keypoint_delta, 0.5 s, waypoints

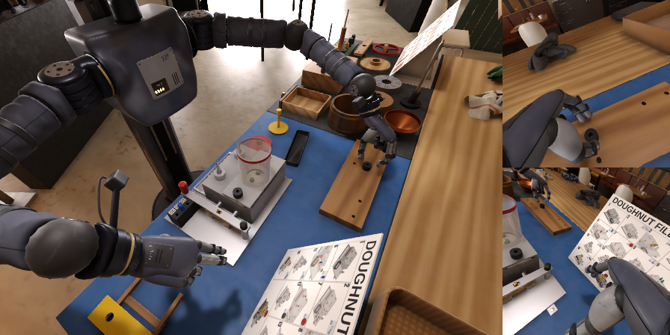R -140 458 183, 3 95 31, 99 1 -12, 96, tips 16 -10 124, 24 103 125, 6 103 126, -10 40 66, -21 39 59. L 348 555 510, -20 94 -29, -83 0 56, 38, tips 15 -20 125, 24 -73 125, 6 -73 125, -10 -41 66, -21 -39 60. Base. Camera 625, -4 75 66, 100 5 0

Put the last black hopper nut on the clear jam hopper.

R500500500t500500500i500501500m500500500r500500500l499500499 L501528502497501502505501498t500500500i499500500m500500500r500500500l500500500 B500500500
